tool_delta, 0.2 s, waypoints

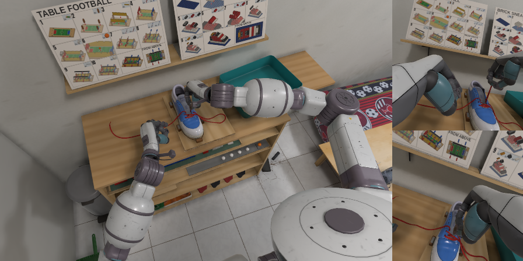R -32 855 701, -31 95 8, -32 -18 93, 0, tips 24 50 134, 28 65 136, 9 56 78. L -133 858 578, 39 59 71, 62 40 -67, 0, tips 30 -55 100, 26 -60 154, 8 -55 93. Base. Camera 1826, 0 84 54, 100 0 0

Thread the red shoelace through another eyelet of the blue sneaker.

R504502460503523496500t501510495i502490494m500499500 L499500500500500500501t500500500i500500500m500500500 B500500500
